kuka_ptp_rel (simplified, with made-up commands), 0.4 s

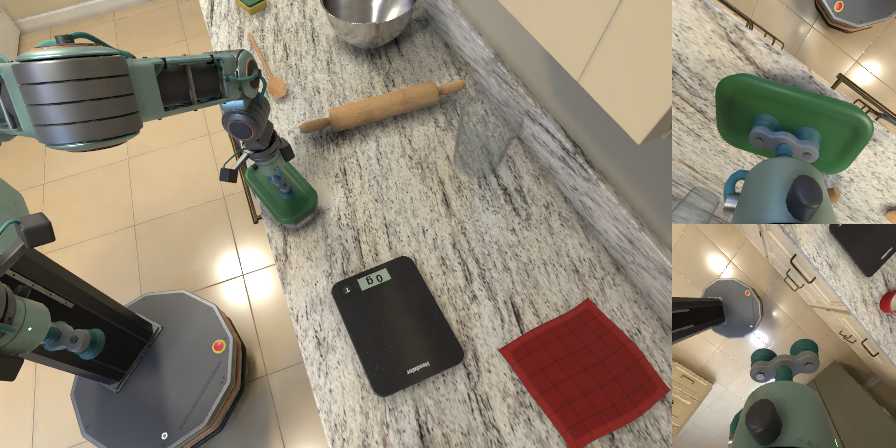R joints 139 6 70 101 57 -41 88, 449 24 314, 5 12 -99, 97 23 8, 40. L joints 114 -8 -58 121 -57 1 45, 426 433 65, 16 -1 -99, -88 45 -14, 0. Torso joints 766. Camera 793 59 748, -28 43 -86, 89 44 -8

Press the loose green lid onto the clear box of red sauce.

L: PTP_REL {A1 -0.35, A2 -0.16, A3 0.27, A4 -0.05, A5 0.34, A6 0.45, A7 0.23}
